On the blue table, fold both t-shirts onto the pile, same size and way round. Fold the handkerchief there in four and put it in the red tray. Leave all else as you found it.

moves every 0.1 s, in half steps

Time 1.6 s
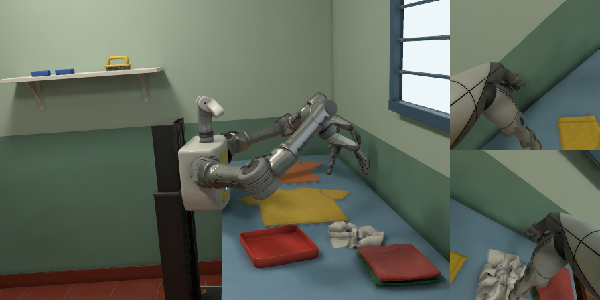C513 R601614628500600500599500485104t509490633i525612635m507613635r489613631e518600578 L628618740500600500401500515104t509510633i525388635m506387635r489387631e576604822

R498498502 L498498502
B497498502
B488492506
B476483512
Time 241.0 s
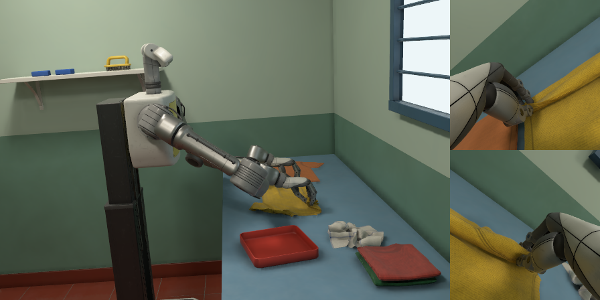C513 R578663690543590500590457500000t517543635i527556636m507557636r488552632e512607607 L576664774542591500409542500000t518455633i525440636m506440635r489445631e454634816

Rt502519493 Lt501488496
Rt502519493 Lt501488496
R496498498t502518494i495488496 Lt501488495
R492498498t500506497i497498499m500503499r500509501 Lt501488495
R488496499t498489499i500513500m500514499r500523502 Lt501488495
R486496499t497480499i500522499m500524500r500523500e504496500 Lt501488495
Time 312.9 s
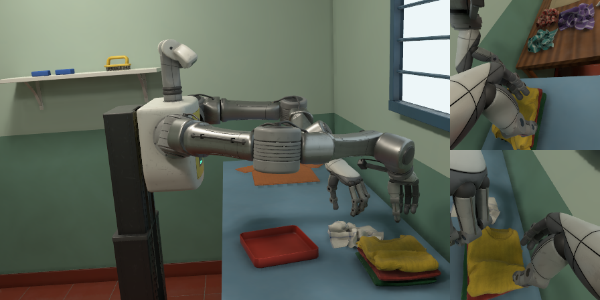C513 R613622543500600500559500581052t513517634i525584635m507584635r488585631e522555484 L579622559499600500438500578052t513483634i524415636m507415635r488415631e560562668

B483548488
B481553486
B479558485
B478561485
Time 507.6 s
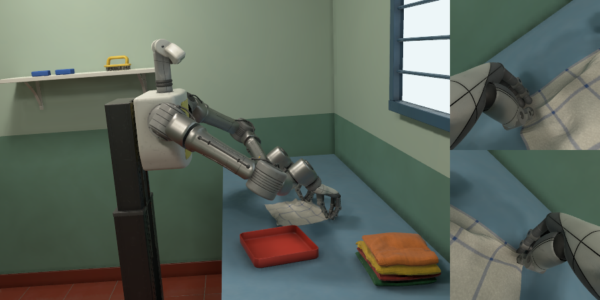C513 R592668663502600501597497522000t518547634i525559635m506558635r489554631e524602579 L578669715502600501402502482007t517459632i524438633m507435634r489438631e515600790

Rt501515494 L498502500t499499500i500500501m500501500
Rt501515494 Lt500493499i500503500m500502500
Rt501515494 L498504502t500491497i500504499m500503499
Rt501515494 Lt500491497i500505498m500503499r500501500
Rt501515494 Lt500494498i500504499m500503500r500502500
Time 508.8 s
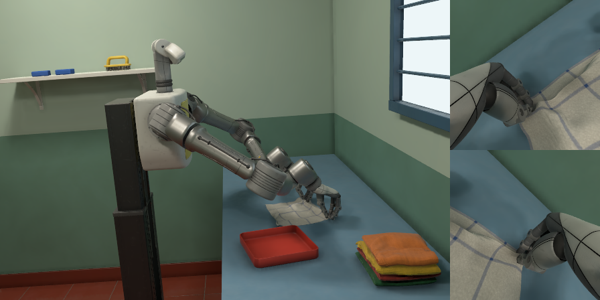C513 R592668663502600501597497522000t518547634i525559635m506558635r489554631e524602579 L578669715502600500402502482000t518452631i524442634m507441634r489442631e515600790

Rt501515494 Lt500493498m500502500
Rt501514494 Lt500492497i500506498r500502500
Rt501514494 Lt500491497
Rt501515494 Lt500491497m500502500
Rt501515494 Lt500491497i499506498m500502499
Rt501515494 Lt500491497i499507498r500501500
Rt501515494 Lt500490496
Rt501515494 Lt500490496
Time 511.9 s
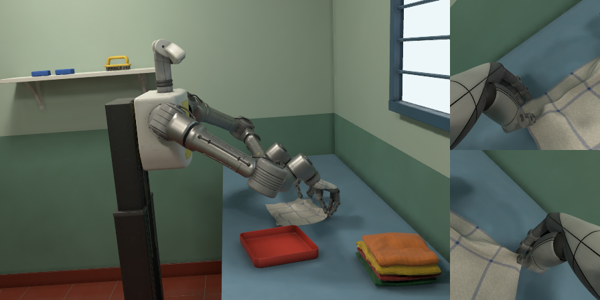C513 R591663663502600501597498522000t518546633i525559635m506558635r489554631e525600578 L579664717504600501401505486025t515470634i525429635m507430635r489429631e514598792

Rt501515494 L498506500
Rt501515494 L498508500
Rt501515494 L498508500
Rt501515494 L498506500
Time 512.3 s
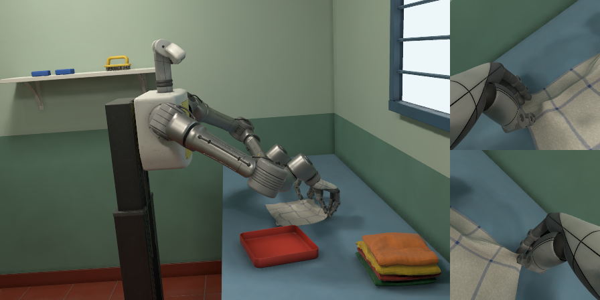C513 R591663663502600501597498522000t518546633i525559635m506558635r489554631e525600578 L579666717504600501401504486024t515469634i525429635m507429635r489428631e514599792

Rt501515494 L498504498
Rt501515494 L498502498
Rt501515494 L498500500
Rt501515494
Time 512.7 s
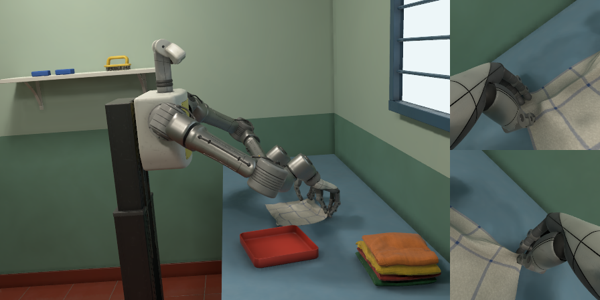C513 R591663663502600501597498522000t518546633i525559635m506558635r489554631e525600578 L579667717504600501401504486024t515469634i525429635m507429635r489428631e513600792

Rt501515494
Rt501515494
Rt501515494
Rt501515494
Rt501515494 L500496500
Rt501515494 L500494500
Rt501515494 L502492500
Rt501515494 L504492500
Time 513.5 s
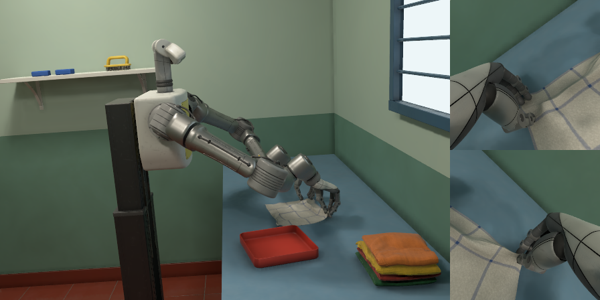C513 R591663663502600501597498522000t518546633i525559635m506558635r489554631e525600578 L580667717505600501401505486024t515469634i525429635m507429635r489428631e514599792

Rt501515494 L506494500
Rt501515494 L506496498
Rt501515494 L506498498
Rt501515494 L506500500
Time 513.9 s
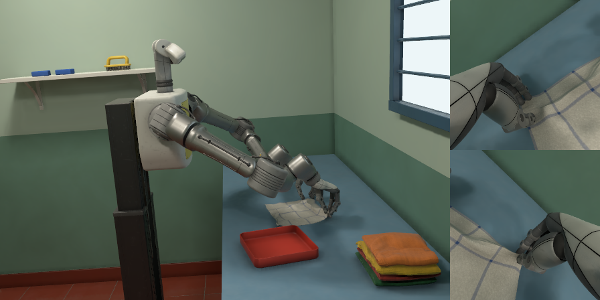C513 R591663663502600501597498522000t518546633i525559635m506558635r489554631e525600578 L581666717504600501401504486024t515469634i525429635m507429635r489428631e514599792

Rt501515494 L506502500
Rt501515494 L504504500
Rt501515494 L502502500
Rt501515494 L500502500
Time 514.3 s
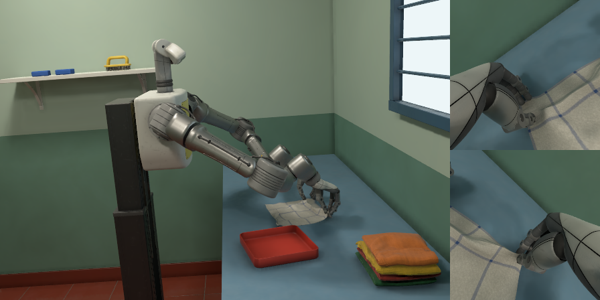C513 R591663663502600501597498522000t518546633i525559635m506558635r489554631e525600578 L582667717504600501401504486024t515469634i525429635m507429635r489428631e514599791

Rt501515494
Rt501515494
Rt501515494
Rt501515494
Rt501515494
Rt501515494 L500502500
Rt501515494 L500504500
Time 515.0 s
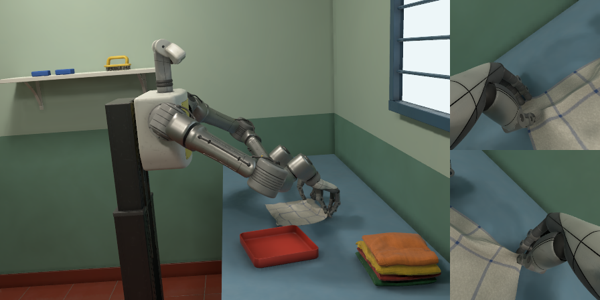C513 R591663663502600501597498522000t518546633i525559635m506558635r489554631e525600578 L583668717505600501401505486024t515469634i525429635m507429635r489428631e514599791

Rt501515494 L498506500
Rt501515494 L498506500
Rt501515494 L498508500
Rt501515494 L498506500t500498500i500503500m500502500r500503500
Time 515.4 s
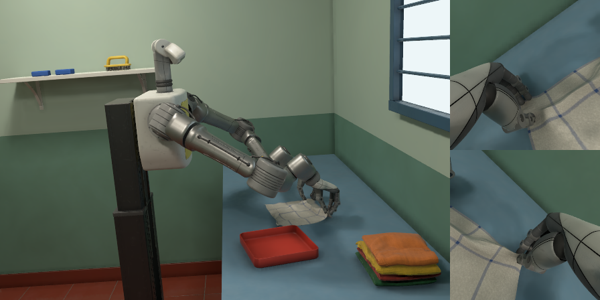C513 R591663663502600501597497522000t518546633i525559635m506558635r489554631e525600578 L583668717504600501401505486024t515469634i525429635m507429635r489428631e514600791

Rt501515494 L496506500t500496499i499502499m500501500r500506500
Rt501515494 L494506500t500500501i500501500r500501500
Rt501515494 Lt500498500i500503500m500503500r500502500
Rt501515494 L494504498t500498501m500504501r500503500
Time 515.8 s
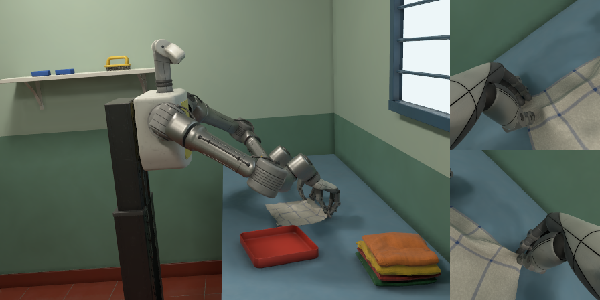C513 R591663663502600501597498522000t518546633i525559635m506558635r489554631e525600578 L582668717504600501401504486020t516467634i525431635m507431635r489431631e514600791

Rt501515494 Lt500498500i500504500
Rt501515494 L494504500t500498501i500505500m500504500r500505500
Rt501515494 L492504500t500497500m500505499r500504500
Rt501515494 Li500505500m500506500r500505500
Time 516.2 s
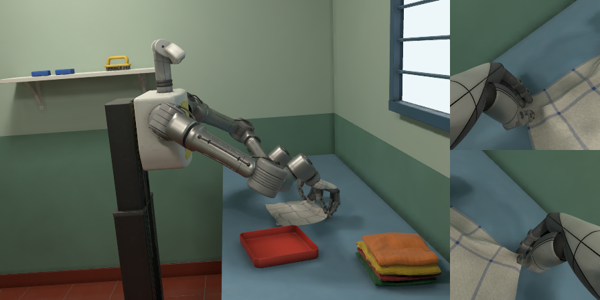C513 R591663663502600501597498522000t518546633i525559635m506558635r489554631e525600578 L581668717504600501401504486011t516463634i525436635m507436635r489437631e514600791

Rt501515494 L494506500t500497500i500505500m500505500r500505500
Rt501515494 L494504498i500505500m500505500r500505500
Rt501515494 Lt500497501i500505500m500505500r500505500
Rt501515494 Lt501496501i500505500m500506500r500505500
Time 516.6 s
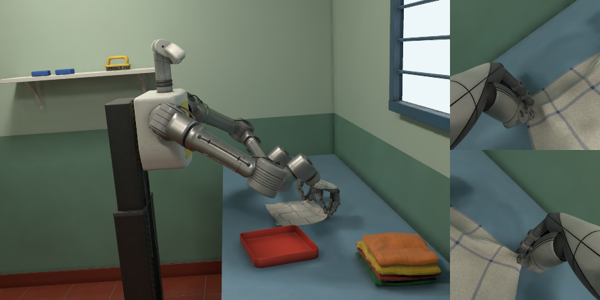C513 R591663663502600501597498522000t518546633i525559635m506558635r489554631e525600578 L581668717505600501401505486004t517462634i525442636m507441636r489443632e514600791

Rt501515494 L496506500t501495500i500506499m500501499r500506500
Rt501515494 Lt501493500i500506499
Rt501515494 L496504500t501492499m500499499
Rt501515494 Lt501492499
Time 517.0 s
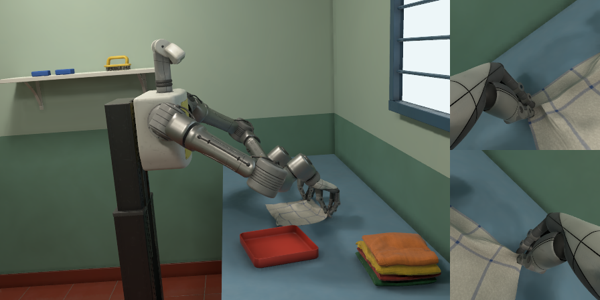C513 R591663663502600501597498522000t518546633i525559635m506558635r489554631e525600578 L581668717504600501401504486000t517458636i526447635m507442635r489449632e513600791

Rt501515494 Lt501492499i499501500
Rt501515494 Lt501489496i498504498m500503499
Rt501515494 Lt502482494i497508497m500505499
Rt501515494 Lt503479492i497511496m499506498
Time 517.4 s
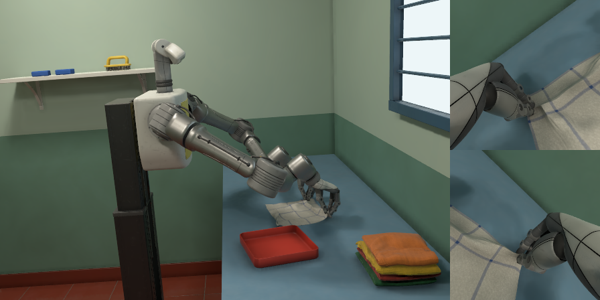C513 R591663663502600501597498522000t518546633i525559635m506558635r489554631e525600578 L581668717504600501401504486000t517456635i525448635m507444634r489449632e513600791

Rt501515494 Lt502479492
Rt501515494 Lt502480492
Rt501515494 Lt502481493
Rt501515494 Lt502481493
Rt501515494 Lt502482493
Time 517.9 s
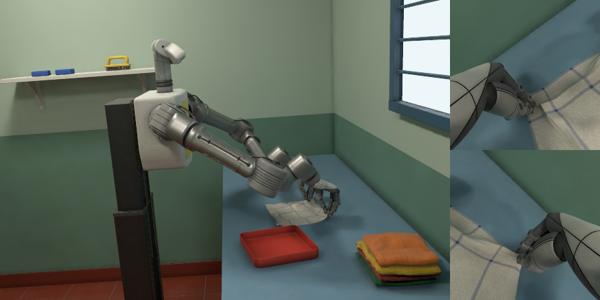C513 R591663663502600501597498522000t518546633i525559635m506558635r489554631e525600578 L581668717504600501401505486000t518453635i527446636m506446634r489449632e513600791

Rt501515494 Lt502482493
Rt501515494 Lt502482493
Rt501515494 L498500500t502482493
Rt501515494 L498498500500500502500t502482493
Rt501515494 L498496500t502482493
Rt501515494 L498492498500500502500t502482493
Rt501515494 L498488498500500502500t502482493
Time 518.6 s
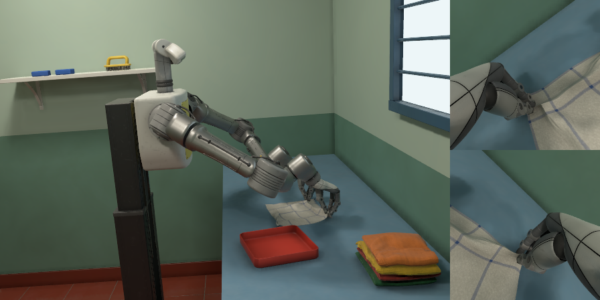C513 R591664663502600501597498522000t518546633i525559635m506558635r489554631e525600578 L581668717503600500401503486000t518453635i527446636m506446634r489449632e514600792

Rt501515494 L500488500t501485494i496509496m500500499r500497500
Rt501515494 L498488500t499501498i499497500m501489501r500491500
Rt501515494 L496490498t497519500i499480501m501483502r500479501
Rt501515494 L494490498t496523500i501477500m500480501r500475501
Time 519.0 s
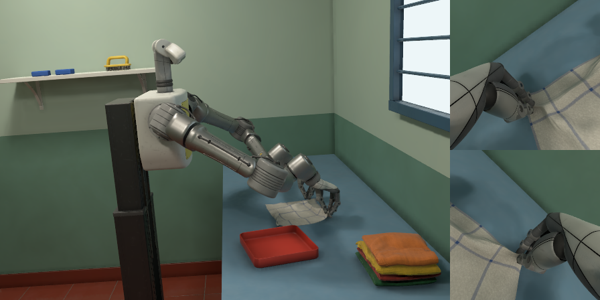C513 R591663663502600501597498522000t518546633i525559635m506558635r489554631e525600578 L581666717502600500401503486001t517456634i526442636m506437635r489440632e514599792

Rt501515494 L492490496t496523501i499479500m500483501r500484500
Rt501515494 L492492496t498512500i499489499m500489500r500489499
Rt501515494 L490496493
Rt501515494 L490500495
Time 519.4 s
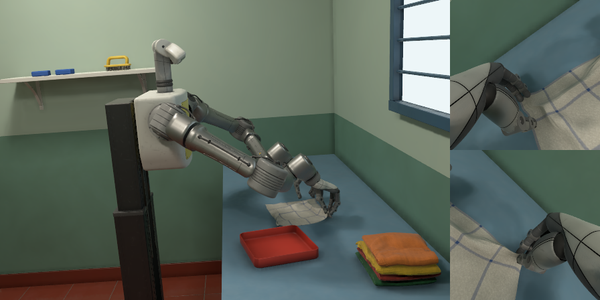C513 R591663663502600501597498522000t518546633i525559635m506558635r489554631e525600578 L579664716503600500401503486041t514478635i525421636m506420636r489421632e514599792

Rt501515494 L492504498
Rt501515494 L494506498
Rt501515494 L496506498
Rt501515494 L498506500
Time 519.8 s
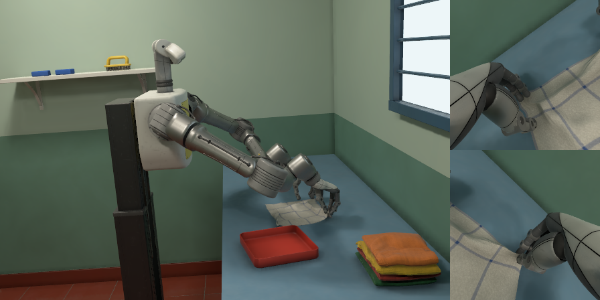C513 R591663663502600501597498522000t518546633i525559635m506558635r489554631e525600578 L578666716502600500401502486042t514478635i525420635m507420635r489419631e514600791

Rt501515494 L498506500
Rt501515494 L498506500
Rt501515494 L498506498
Rt501515494 L498504498
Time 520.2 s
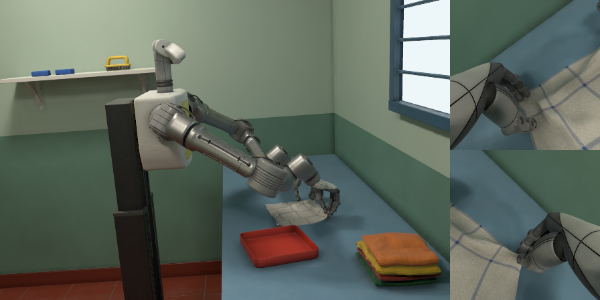C513 R591663663502600501597498522000t518546633i525559635m506558635r489554631e525600578 L578667716502600500401502486042t514478635i525420635m507420635r489419631e513601791

Rt501515494 L498502500
Rt501515494 L498500500
Rt501515494
Rt501515494
Rt501515494
Rt501515494 L498498498t500501499
Rt501515494
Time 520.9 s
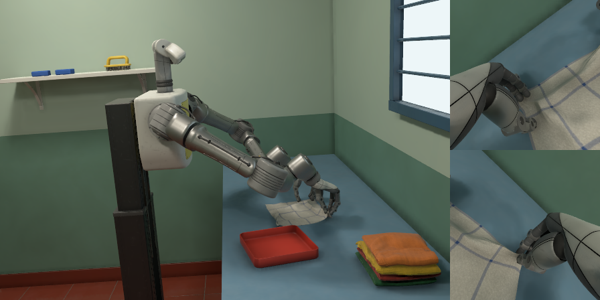C513 R591663663502600501597498522000t518546633i525559635m506558635r489554631e525600578 L578668715502600500401502486042t514478634i525420635m507420635r489419631e513601791

Rt501515494 L500498496500500502500
Rt501515494 L502496494
Rt501515494 L502496492
Rt501515494 L502496494
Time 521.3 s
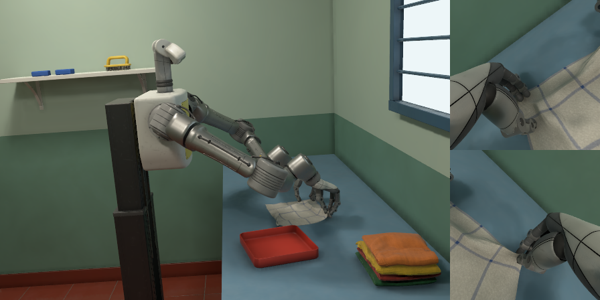C513 R591664663502600501597498522000t518546633i525559635m506558635r489554631e525600578 L579668714501600500401501486043t514479634i525420635m507420635r489419631e514601790

Rt501515494 L502496494
Rt501515494
Rt501515494 L500498498
Rt501515494
Rt501515494
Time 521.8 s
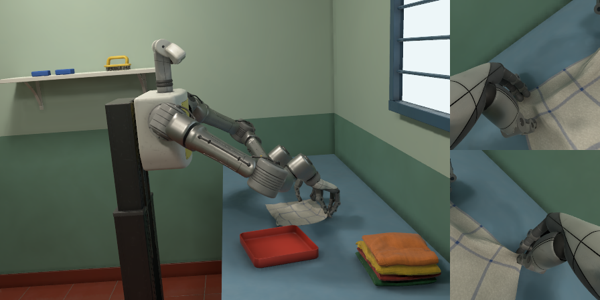C513 R591663663502600501597498522000t518546633i525559635m506558635r489554631e525600578 L580667714501600500401501486043t514479634i525420635m507420635r489419631e515601789

Rt501515494
Rt501515494
Rt501515494 L498500500
Rt501515494 L498504500
Rt501515494 L498506498
Rt501515494 L498506498
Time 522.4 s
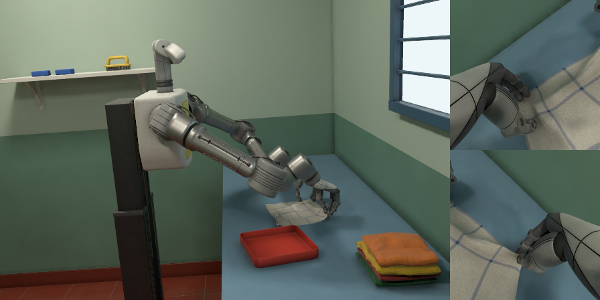C513 R591663663502600501597498522000t518546633i525559635m506558635r489554631e525600578 L580668714502600500401502486043t514479634i525420635m507420635r489419631e515601789

Rt501515494 L496508500
Rt501515494 Lt500499501
Rt501515494 Li500499500
Rt501515494 L498506500t500500501
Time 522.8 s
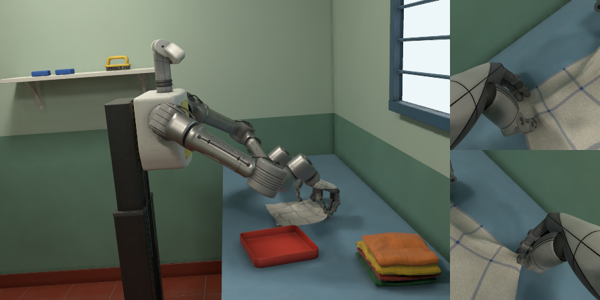C513 R591663663502600501597498522000t518546633i525559635m506558635r489554631e525600578 L580668714501600500401501486042t514478634i525420635m507419635r489419631e515602789

Rt501515494
Rt501515494
Rt501515494
Rt501515494
Rt501515494
Rt501515494 Lm500501500
Rt501515494
Rt501515494 Li500501500
Rt501515494
Rt501515494 L496506500
Rt501515494
Rt501515494 Lt500498500r500503500
Rt501515494 Lt501492499i500504500m500502500r500506500
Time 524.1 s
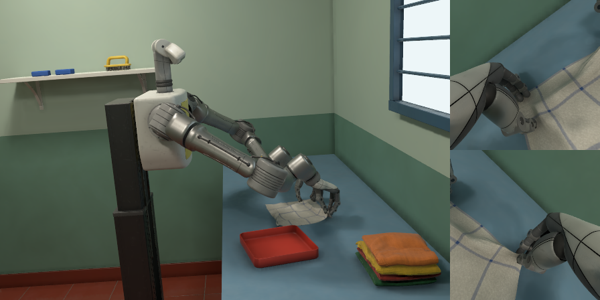C513 R591663663502600501597498522000t518546633i525559635m506558635r489554631e525600578 L580668714501600500401501486042t514478634i525420635m507420635r489421631e515601789

Rt501515494 Lt501485497i499508499m500504499
Rt501515494 Lt502481496i499510498m500505499r500504500
Rt501515494 Lt501484496i499509498m500506499r500503500
Rt501515494 Lt500491498i500506499m500505499r500504500
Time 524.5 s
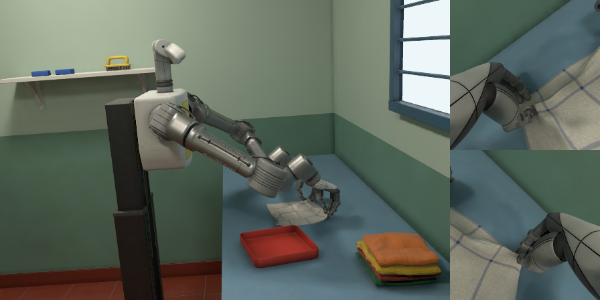C513 R591664663502600501597498522000t518546633i525559635m506558635r489554631e525600578 L580669714502600500401502486016t517460631i524431634m506426634r489426631e515602789

Rt501515494 L496504500t499499500m500503500r500504500
Rt501515494 Lt498503502i500500501r500504500
Rt501515494 L496506500t498506502i500499501m500501501r500503500
Rt501515494 Lt498506502i500498501r500503500
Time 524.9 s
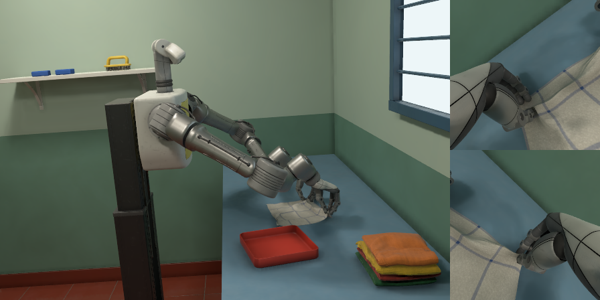C513 R591663663502600501597498522000t518546633i525559635m506558635r489554631e525600578 L580669714502600500401502486016t517463632i524432634m506429634r489431631e514602789

R498498500t501515494
Rt501515494 L496508500t499504501i501498501m500500501r500502500
Rt501515494 Lr500501500
Rt501515494 Lt499506502i501496501m500499501r500498500
Rt501515494 Lt499505502r500497500
Rt501515494 L496506500t499500501i500499501m500500501r499500500
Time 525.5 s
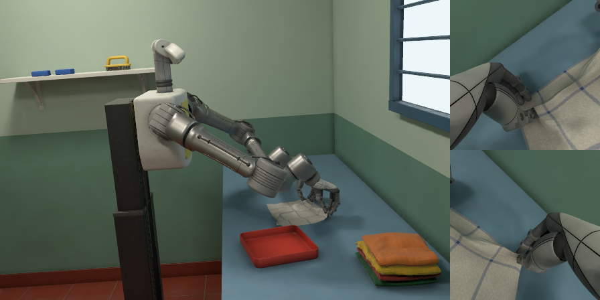C513 R591663663502600501597498522000t518546633i525559635m506558635r489554631e525600578 L580669714502600500401502486018t516464633i525431634m506429635r489431631e514602789

Rt501515494 Lt500496499i500503500m500501500r500502500
Rt501515494 L496508500t500495499m500502500
Rt501515494 Lt501489497i499507498m500504499r500502500
Rt501515494 Lt500490497i499506498m500504499
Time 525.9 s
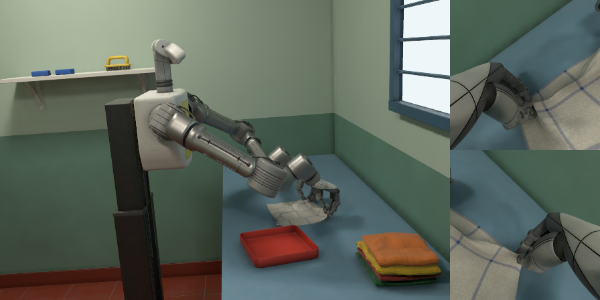C513 R591663663502600501597498522000t518546633i525559635m506558635r489554631e525600578 L580669714502600500401502486007t518457631i524435634m506432634r489434631e514602789

Rt501515494 L494506500t500491497i499506498r500502500
Rt501515494 Lt499495498m500502500
Rt501515494 Lt499497499m500502500r500502500
Rt501515494 L496506500t499497499i500502500
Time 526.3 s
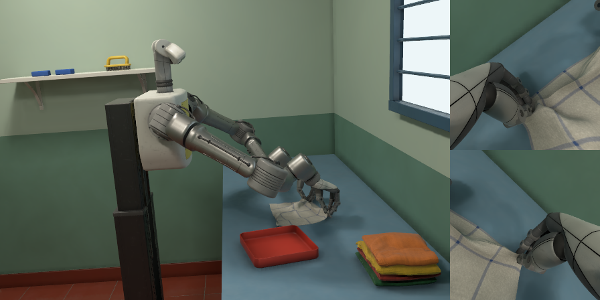C513 R591663663502600501597498522000t518546633i525559635m506558635r489554631e525600578 L580669714502600500401502486000t518452630i524439632m506435633r489436631e514602789

Rt501515494 Lt499497499
Rt501515494 Lt499497499r500501500
Rt501515494 Lt499497499i500502500m500502500r500501500
Rt501515494 L496508500t499497499
Rt501515494 Lt499497499r500501500
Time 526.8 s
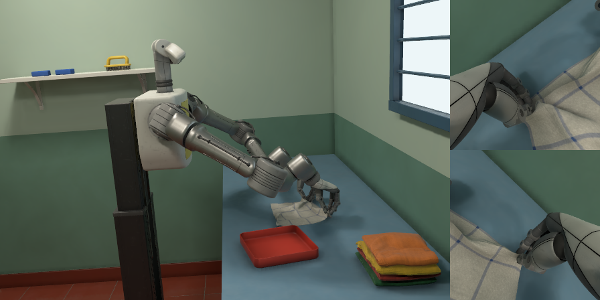C513 R591663663502600501597498522000t518546633i525559635m506558635r489554631e525600578 L580669714502600500401502486000t519452630i524440633m506436633r488438631e514602789

Rt501515494 Lt499496499i500502500r500501500
Rt501515494 L494506500t499496499m500501500
Rt501515494 Lt499496499i500503500r500501500
Rt501515494 Lt499496498m500502500r500501500
Rt501515494 Lt499496498
Rt501515494 Lt499495498i500504499r500501500
Rt501515494 Lt499495499
Rt501515494 Lt499495499r500501500
Rt501515494 Lt499495498i499504499m500501500r500501500
Rt501515494 Lt500494498
Rt501515494 Lt500494498r500501500
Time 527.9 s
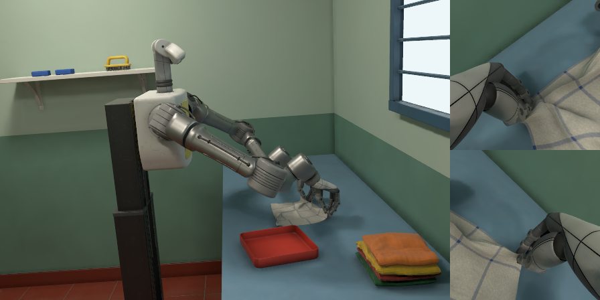C513 R591663663502600501597498522000t518546633i525559635m506558635r489554631e525600578 L580669714502600500401502486000t519451631i524440634m506439633r489440631e514602789

Rt501515494 Lt500494498m500501500r500501500
Rt501515494 Lt500494498i499505499
Rt501515494 L496504500t500494498r500501500
Rt501515494 L496502500t500494497m500501500
Rt501515494 L496498500t500493497i500506498r500501500
Rt501515494 L496492500t500493497m500501500
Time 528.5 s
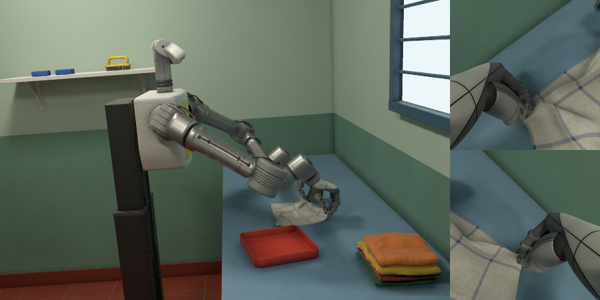C513 R591663663502600501597498522000t518546633i525559635m506558635r489554631e525600578 L580668714502600500401502486000t519451631i524440634m506441633r489441631e514602789

Rt501515494 L498486500t500493498
Rt501515494 L498484500t500493498m500501500
Rt501515494 L498484500t500493498r500501500
Rt501515494 L498488500t499507503i500500501m500499502r500503500
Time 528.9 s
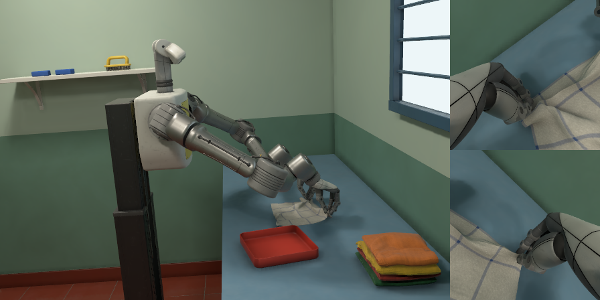C513 R591663663502600501597498522000t518546633i525559635m506558635r489554631e525600578 L580666714501600500401501486000t519450631i525440634m506441633r489442631e515601790

Rt501515494 Lt499504503i500502501m500501502r500505500
Rt501515494 Li500503501m500502502r500505500
Rt501515494 Lt500499501i500505500m500504500r500504500
Rt501515494 Lt501496501i500506500m500505500r500503500
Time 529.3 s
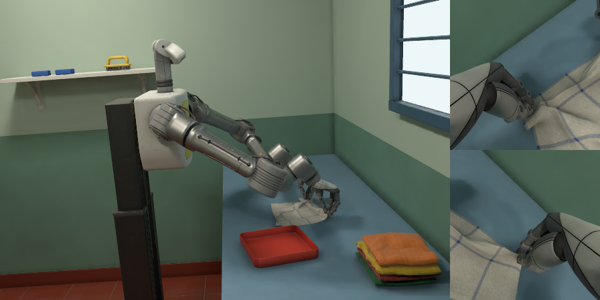C513 R591663663502600501597498522000t518546633i525559635m506558635r489554631e525600578 L580665714501600500401501486000t518455634i525442636m506443636r489447632e515601790

Rt501515494 L498498500t501495500i500506499m500505500
Rt501515494 L502498502i499506499m500505500
R500500500500500502500t501515494 L504500504t501491497i498506498m500502499
R500502500t501515494 L506502506500500502500t502484495i497509497m500504498
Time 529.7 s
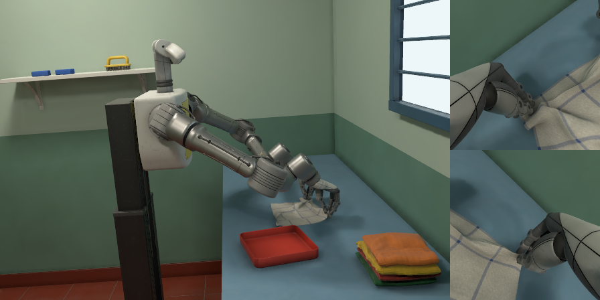C513 R591663663502600501597498522000t518546633i525559635m506558635r489554631e525600578 L580665714501600500401501486000t517455636i526445636m507446636r489449632e515600790

R500506498498500502500t501515494 L506504506t503477491i497512495m499505496
R500508498498500502500t501515494 L506506504t503477492
R502508498t501515494 L504510502t502479492
R502510498t501515494 L502512500t502480492
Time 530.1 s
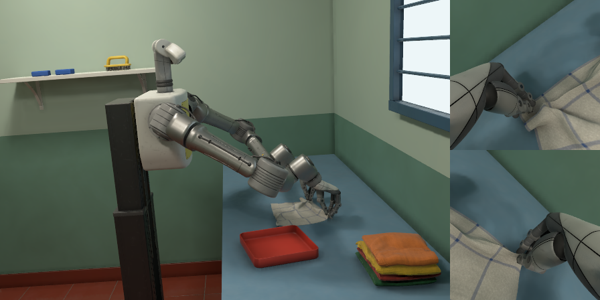C513 R592665663500600500597500522000t518546633i525559635m506558635r489554631e525600579 L582667715500600500401500486000t518451635i528445636m506447635r489449632e515601790

R502510498t501515494 L502508500t502481492i495512495
R502506498t501515494 L504504502500500500500t502481493
R502502498t501515494 L508502502t502481493
Rt501515494 L512502505t502481493
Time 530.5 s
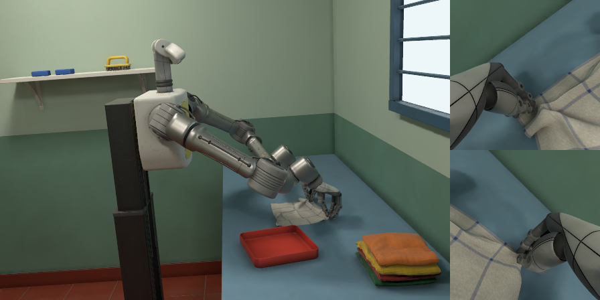C513 R592667663500600500597500522000t518546633i525559635m506558635r489554631e525601579 L583668716500600500401500486000t518451635i527444636m506447634r489449632e515601789

R502500498t501515494 L514502505t502481492
Rt501515494 L516502505t502481492
R500500498t501515494 L516502503t502481492
R500500498t501515494 L514502503t502481493
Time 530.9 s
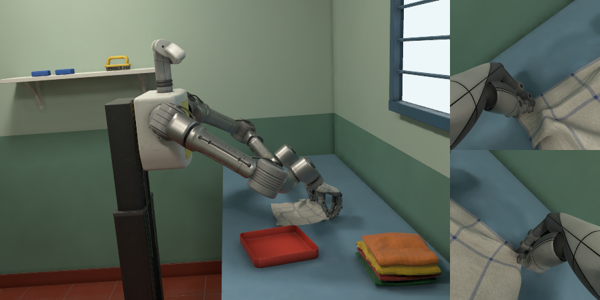C513 R593667663500600500597500522000t518546633i525559635m506558635r489554631e525601580 L586668716500600500401500486000t518451635i527444636m506447634r489449632e516600789

R502500498t501515494 L514502505t502482493
Rt501515494 L514502505t502482493
Rt501515494 L512502505t502482493
R500500498t501515494 L512500505t502482493
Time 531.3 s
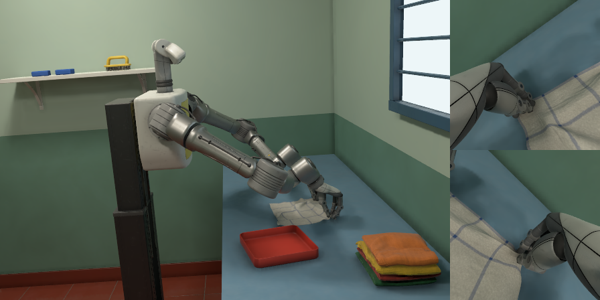C513 R593667663500600500597500522000t518546633i525559635m506558635r489554631e525601580 L590668717500600500401500486000t518450635i527444636m506447634r489449632e516600788

Rt501515494 L512500505t502482493
R500500498t501515494 L510500503t502482493
R500498498t501515494 L508500502t502482493e508494494
Rt501515494 L506500502t502482493
